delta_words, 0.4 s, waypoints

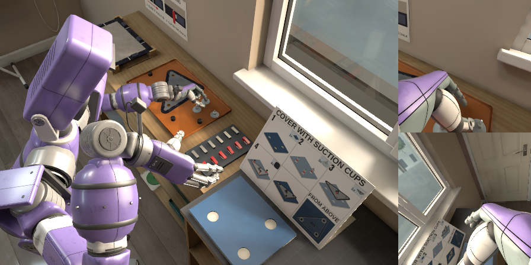R -10 627 461, 45 59 67, 68 25 -69, 96, tips 15 -12 123, 21 106 124, 4 106 125, -13 107 122. L 5 1124 1105, 71 68 -19, -25 0 -97, 14, tips 15 -26 125, 15 -67 125, 6 -44 75, -10 -40 66. Base. Camera 1195, -1 77 64, 100 1 0

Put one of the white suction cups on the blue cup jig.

R right 0 L right 44 down 51 near 14 open 1t500500500i500500500m500500500r500500500 B500500500
